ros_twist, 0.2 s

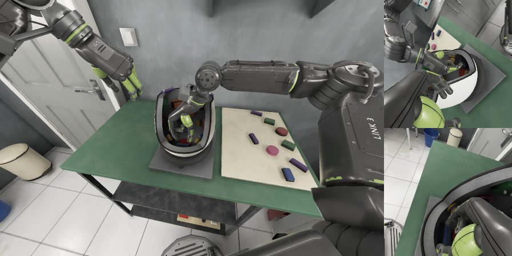R 412 -64 167, -35 -2 -94, 62 74 -25, 22, tips 15 21 124, 15 73 126, 6 43 73, -10 41 64, -22 39 59. L 496 87 321, 42 2 -91, 45 86 22, 43, tips 15 -18 124, 24 -76 125, 6 -76 125, -10 -40 66, -21 -39 59. Base. Camera 105 -20 501, 71 -18 -68, -24 -97 0

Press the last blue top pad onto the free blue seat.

right_twist: {linear: {x: -0.059, y: -0.036, z: 0.032}, angular: {x: 0.33, y: -0.53, z: 1.13}}
right_gripper: {position: 0.022}
right_thumb: {thumb_x: 0.000, thumb_y: 0.000, thumb_z: 0.000}
right_index: {index_x: 0.000, index_y: 0.000, index_z: 0.000}
right_middle: {middle_x: 0.000, middle_y: 0.000, middle_z: 0.000}
right_ring: {ring_x: 0.000, ring_y: 0.000, ring_z: 0.000}
right_little: {little_x: 0.000, little_y: 0.000, little_z: 0.000}
left_twist: {linear: {x: 0.000, y: 0.000, z: 0.000}, angular: {x: 0.00, y: 0.00, z: 0.00}}
left_gripper: {position: 0.044}
left_thumb: {thumb_x: 0.000, thumb_y: 0.000, thumb_z: 0.000}
left_index: {index_x: 0.000, index_y: 0.000, index_z: 0.000}
left_middle: {middle_x: 0.000, middle_y: 0.000, middle_z: 0.000}
left_ring: {ring_x: 0.000, ring_y: 0.000, ring_z: 0.000}
left_little: {little_x: 0.000, little_y: 0.000, little_z: 0.000}
cmd_vel: {linear: {x: 0.000, y: 0.000}, angular: {z: 0.00}}
